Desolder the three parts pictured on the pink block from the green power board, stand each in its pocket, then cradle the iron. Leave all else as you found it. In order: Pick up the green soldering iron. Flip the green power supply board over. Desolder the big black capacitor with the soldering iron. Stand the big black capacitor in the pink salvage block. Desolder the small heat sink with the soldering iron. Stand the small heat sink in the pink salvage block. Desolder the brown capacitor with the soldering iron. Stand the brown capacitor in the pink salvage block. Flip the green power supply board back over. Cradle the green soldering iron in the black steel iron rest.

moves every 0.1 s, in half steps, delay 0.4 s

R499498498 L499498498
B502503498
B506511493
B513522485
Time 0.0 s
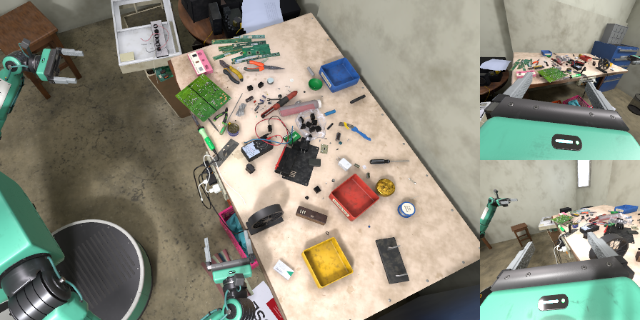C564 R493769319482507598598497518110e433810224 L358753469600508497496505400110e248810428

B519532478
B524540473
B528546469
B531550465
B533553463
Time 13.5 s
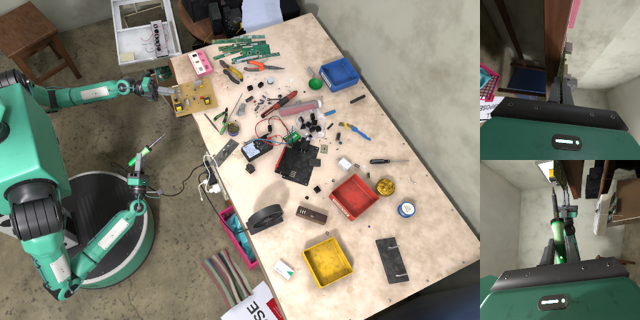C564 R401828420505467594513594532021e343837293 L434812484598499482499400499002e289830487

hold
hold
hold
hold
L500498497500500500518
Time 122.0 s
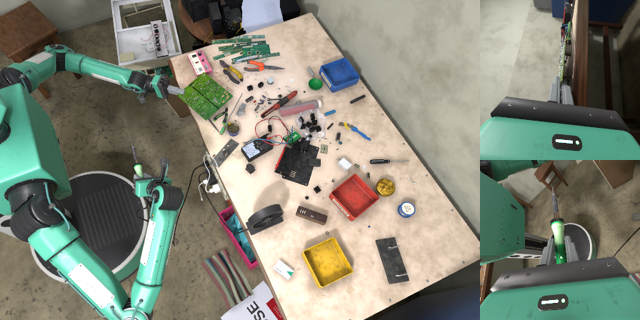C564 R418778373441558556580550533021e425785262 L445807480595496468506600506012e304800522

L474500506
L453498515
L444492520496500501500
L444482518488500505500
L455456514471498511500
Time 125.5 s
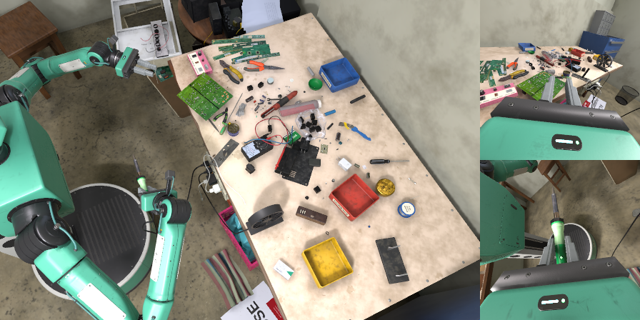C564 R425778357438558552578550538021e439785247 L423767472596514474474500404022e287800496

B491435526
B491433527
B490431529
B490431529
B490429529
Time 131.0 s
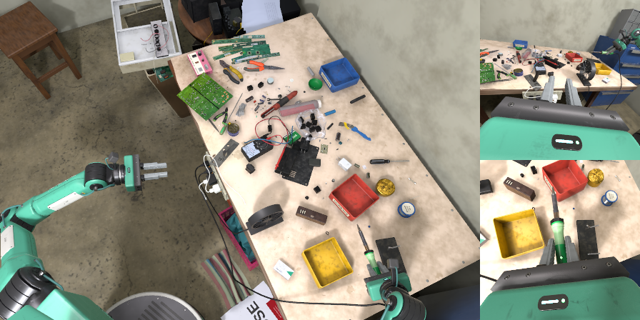C564 R611783301505579562595477521021e560774195 L443767373598514517517500401022e310800337

hold
R499498498
hold
hold
hold
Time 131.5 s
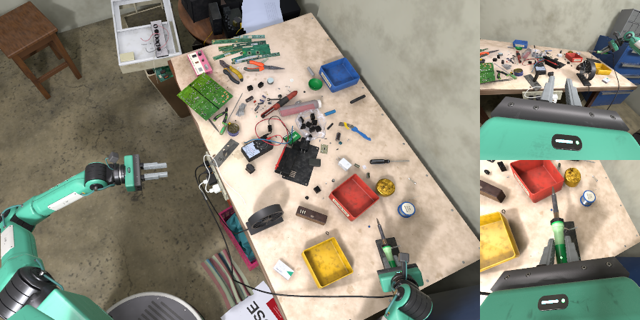C564 R622786305515576563594469515021e560775200 L443767373598514517517500401022e310800337

R520508499
R543520496500502500500
R552526493
R547526494
R530526496
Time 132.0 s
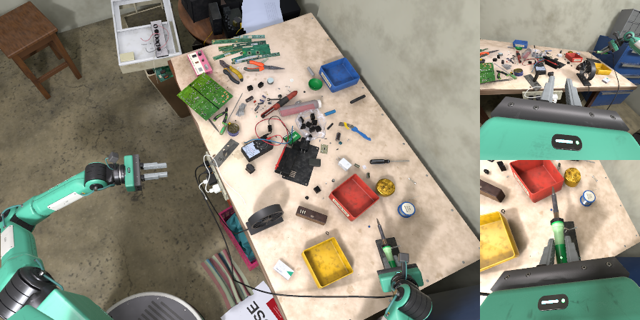C564 R623787305515576563594469515021e560775200 L443767373598514517517500401022e310800337

R516524497
R504526499
R499524498502500499500
R499514498
hold
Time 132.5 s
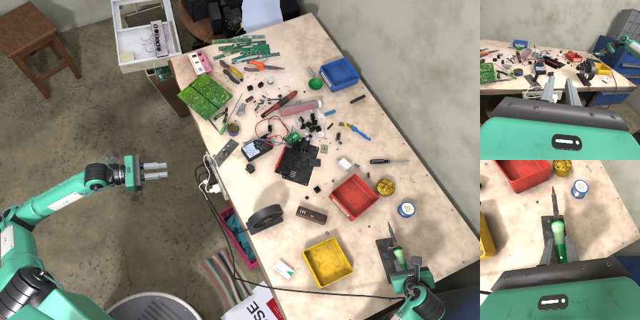C564 R634795304515576563594470514021e560774206 L444767373598514517517500401022e310800337

hold
hold
hold
hold
hold
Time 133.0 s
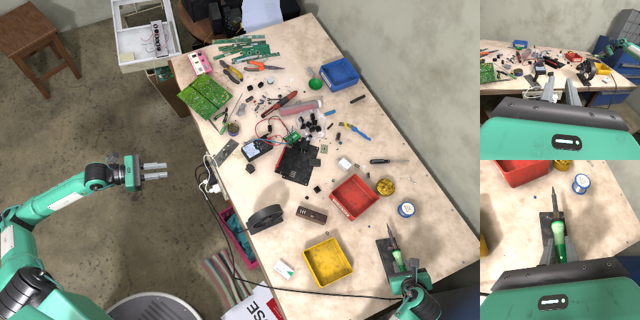C564 R635800304516576563594469513021e560776206 L443767373598514517517500401022e310800337

R496496498
hold
hold
hold
R497498500500500500509
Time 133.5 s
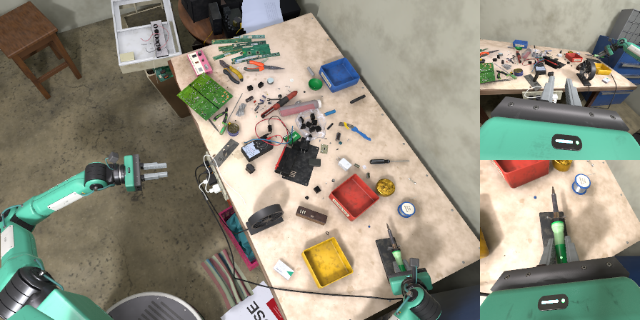C564 R634800304516576563594469513021e560776206 L443767373598514517517500401022e310800337

R497502500
R499506498
R499506498
R500506500
R502508499
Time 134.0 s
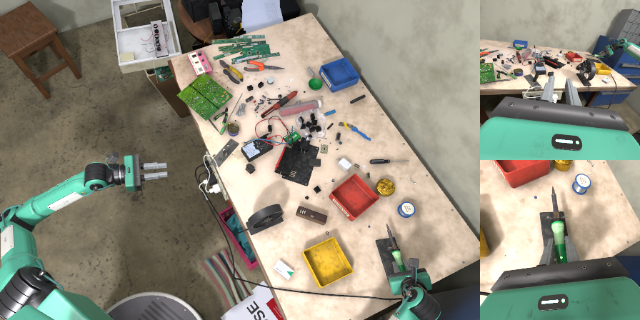C564 R634800304516576563594469513021e559776206 L443767373598514517517500401022e310800337

R502508499
R502508499
R502508499499500498500
R502508499
R499506498
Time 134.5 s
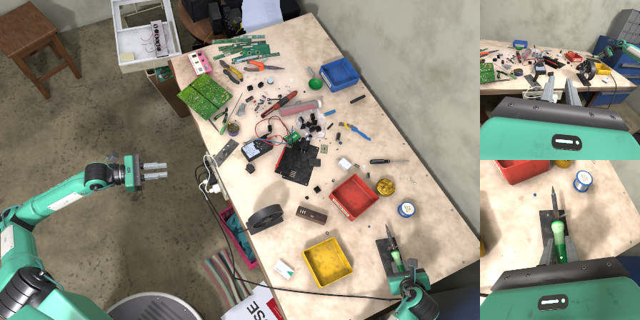C564 R635802304516576563594469514022e559777206 L443767373598514517517500401022e310800337

hold
R499496498
hold
hold
hold
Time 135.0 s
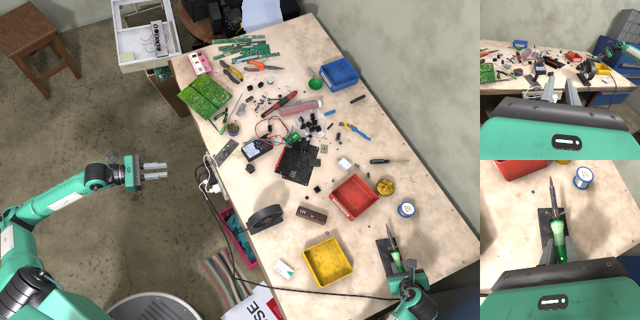C564 R635805305516576563594469513022e559778207 L443767373598514517517500401022e310800337

hold
hold
R497498500500500500514
hold
hold
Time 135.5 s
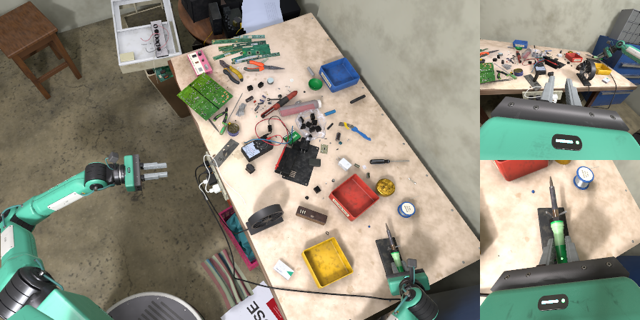C564 R635805305516576563594469514022e559777207 L443767373598514517517500401022e310800337

hold
hold
R493484495
R487462490
R480448485
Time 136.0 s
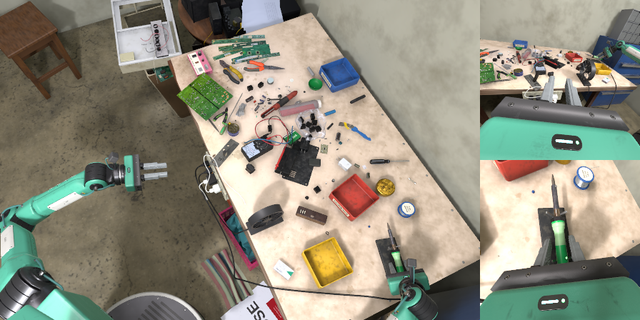C564 R635805305516576563594469514036e559777207 L443767373598514517517500401022e310800337

R473444486
R460442484
R442436478
R430432472
R422426471
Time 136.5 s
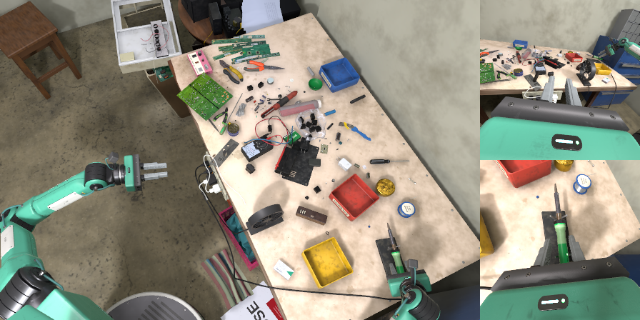C564 R632797302516576563594469514036e560776203 L443767373598514517517500401022e310800337

R422428471
R425432472
R437442477
R452458483
R474476490
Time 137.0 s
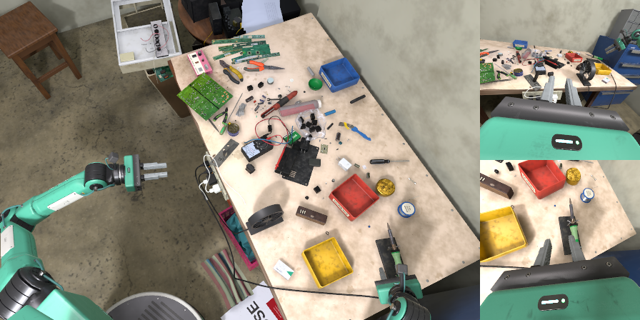C564 R615779296517576563594469513036e560772189 L443767373598514517517500401022e310800337

R489488496
hold
hold
hold
hold
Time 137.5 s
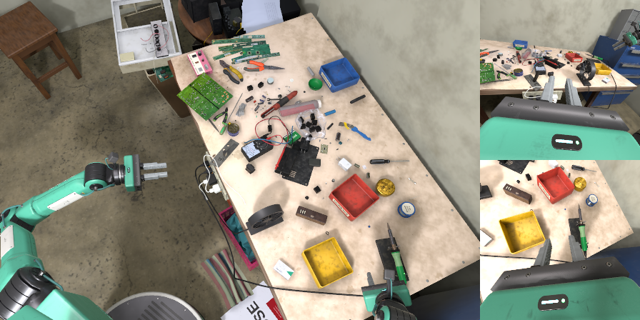C564 R603767291516576563594469513036e560768181 L443767373598514517517500401022e310800337

hold
hold
hold
hold
hold
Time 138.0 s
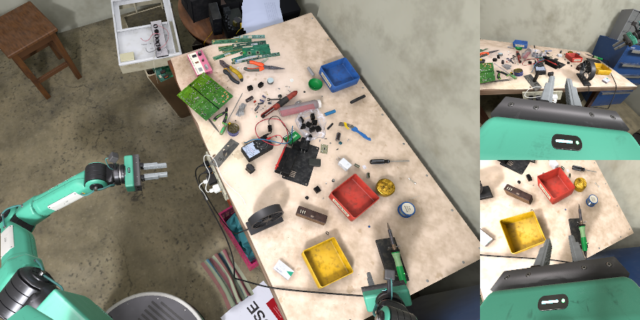C564 R603767291516576563594469513036e560768181 L443767373598514517517500401022e310800337

hold
hold
hold
hold
hold
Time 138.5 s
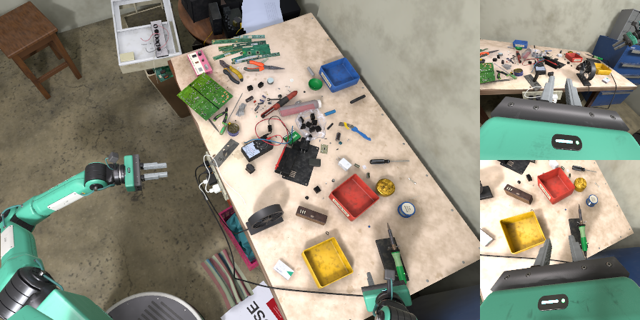C564 R603767291516576563594469513036e560768181 L443767373598514517517500401022e310800337

hold
hold
hold
hold
hold
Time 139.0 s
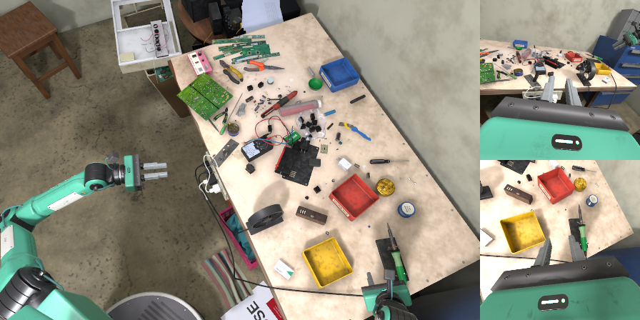C564 R603767291516576563594469513036e560768181 L443767373598514517517500401022e310800337

hold
hold
hold
hold
hold
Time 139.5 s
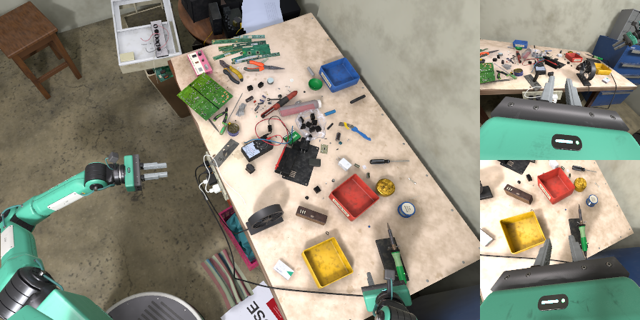C564 R603767291516576563594469513036e560768181 L443767373598514517517500401022e310800337

hold
hold
hold
hold
hold
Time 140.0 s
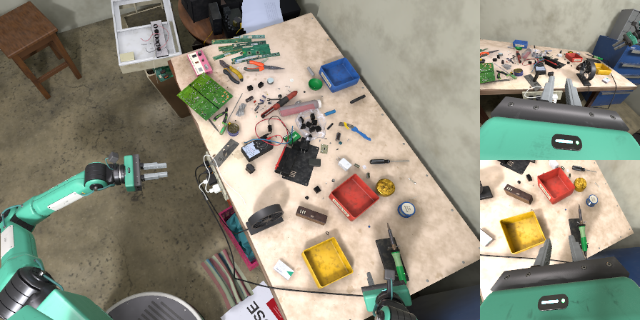C564 R603767291516576563594469513036e560768181 L443767373598514517517500401022e310800337

hold
hold
hold
hold
hold
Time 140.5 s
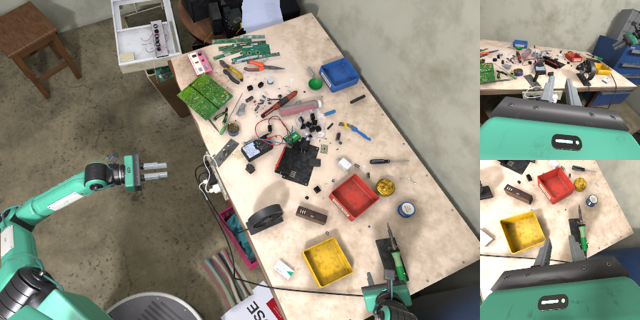C564 R603767291516576563594469513036e560768181 L443767373598514517517500401022e310800337

hold
hold
hold
hold
hold
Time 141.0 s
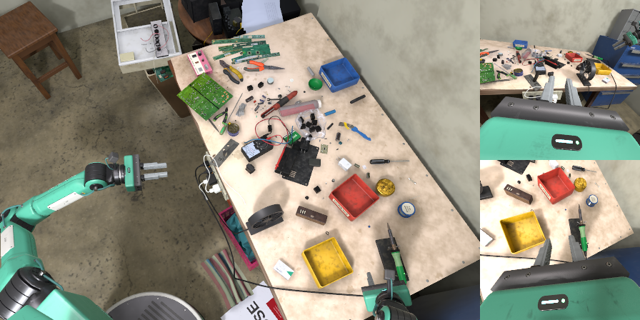C564 R603767291516576563594469513036e560768181 L443767373598514517517500401022e310800337

done
